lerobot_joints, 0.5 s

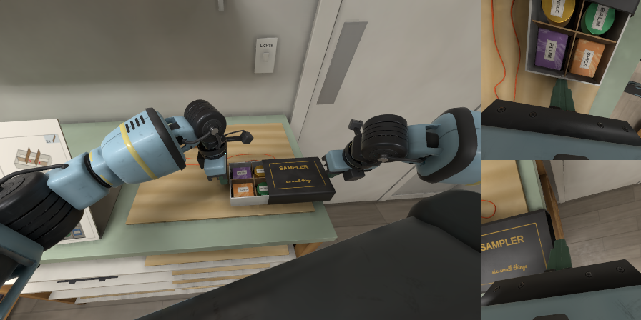R joints 99 85 -90 135 -116 75 67, 390 -381 957, 33 -8 -94, -23 -97 0, 0. L joints 96 3 -79 80 -102 91 -29, 470 -75 951, -3 -12 -99, -97 25 0, 0. Torso joints 463. Base. Head -18 47. Camera 153 -24 1379, 65 -21 -73, -31 -95 0
{"right_j1.pos": 99.1, "right_j2.pos": 84.5, "right_j3.pos": -89.7, "right_j4.pos": 134.6, "right_j5.pos": -116.2, "right_j6.pos": 75.4, "right_j7.pos": 67.2, "right_grip.pos": 0, "left_j1.pos": 95.5, "left_j2.pos": 2.5, "left_j3.pos": -79.2, "left_j4.pos": 79.8, "left_j5.pos": -102.2, "left_j6.pos": 91.2, "left_j7.pos": -29.1, "left_grip.pos": 0, "t1.pos": 462.6, "forward.pos": 0.0, "left.pos": 0.0, "turn_left.pos": 0.0, "pan.pos": -17.8, "tilt.pos": 47.3}

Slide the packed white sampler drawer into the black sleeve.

{"right_j1.pos": 99.1, "right_j2.pos": 84.5, "right_j3.pos": -89.7, "right_j4.pos": 134.6, "right_j5.pos": -116.2, "right_j6.pos": 75.4, "right_j7.pos": 67.2, "right_grip.pos": 0, "left_j1.pos": 95.7, "left_j2.pos": -3.4, "left_j3.pos": -80.1, "left_j4.pos": 74.9, "left_j5.pos": -102.9, "left_j6.pos": 90.4, "left_j7.pos": -27.7, "left_grip.pos": 0, "t1.pos": 462.7, "forward.pos": 0.1, "left.pos": 0.2, "turn_left.pos": 0.0, "pan.pos": -17.9, "tilt.pos": 47.3}
